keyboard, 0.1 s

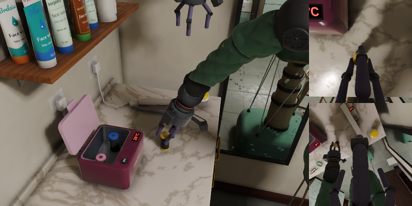R 124 313 886, 0 100 0, 26 0 97, 102. L 36 620 690, -36 93 10, -22 -19 96, 35. Camera 677, 0 57 82, 100 0 0

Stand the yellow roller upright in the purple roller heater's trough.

L> a2 r19 s1 x4
